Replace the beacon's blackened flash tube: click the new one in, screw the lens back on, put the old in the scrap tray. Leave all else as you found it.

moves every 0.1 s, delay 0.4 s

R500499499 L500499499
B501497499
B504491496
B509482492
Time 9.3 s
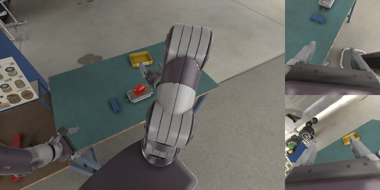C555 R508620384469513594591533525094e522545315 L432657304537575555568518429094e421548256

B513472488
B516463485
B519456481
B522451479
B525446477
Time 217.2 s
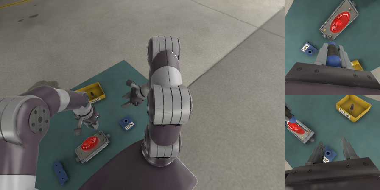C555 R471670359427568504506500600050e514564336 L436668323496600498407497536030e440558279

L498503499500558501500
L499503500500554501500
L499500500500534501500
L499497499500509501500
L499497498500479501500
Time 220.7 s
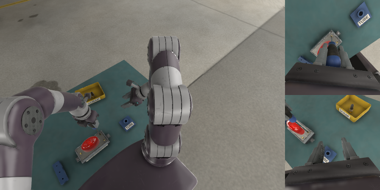C555 R471670359427568504506500600050e514564336 L437667324504600503598497478030e438557278

L500502498500548501500
L500502497500556501500
L500502497500558500500
L499502497500558500500
L499502497500558501500
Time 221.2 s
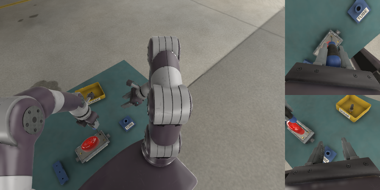C555 R471670359427568504506500600050e514564336 L437668324504600502589497455030e438557279

L500502497500558501500
L499502497500558501500
L499502497500558500500
L498502497500558500500
L498502497500558501500
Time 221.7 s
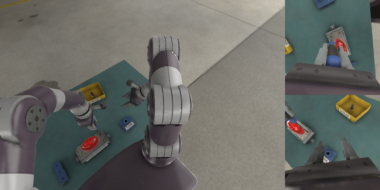C555 R471670359427568504506500600050e514564336 L437668324504600497502497400030e438558280

L499502498500557501500
L498502498499557501500
L498502499499558501500
L498502499500558501500
L498502499500558501500
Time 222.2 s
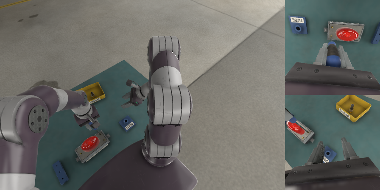C555 R471670359427568504506500600050e514564336 L437668323500600496412498452030e439558280

L498502499500558501500
L499502499500558501500
L499502500500558501500
L498502500500558501500
L498502500500558500500
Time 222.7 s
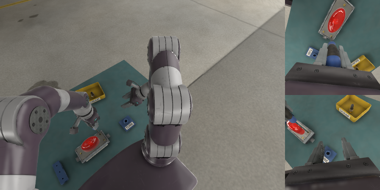C555 R471670359427568504506500600050e514564336 L436668323496600499417497555030e440558280

L499502500500554501500
L499499499500534501500
L499496498501508501500
L499496498501478501500
L499497497500455501500
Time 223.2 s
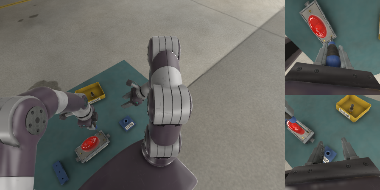C555 R471670359427568504506500600050e514564336 L436668324497600503510497599030e440557279

L500499496500445500500
L500499497500443499500
L500499497500443499500
L501499497500443500500
L501499497501443500500
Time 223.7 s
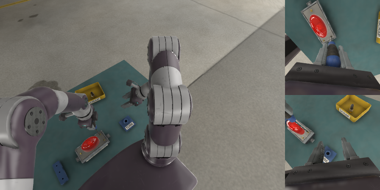C555 R471670359427568504506500600050e514564336 L436667323495600502484497599030e440556278

L502499498501443500500
L502499498500443499500
L501499498500443499500
L501500499501443500500
L502499499501443500500
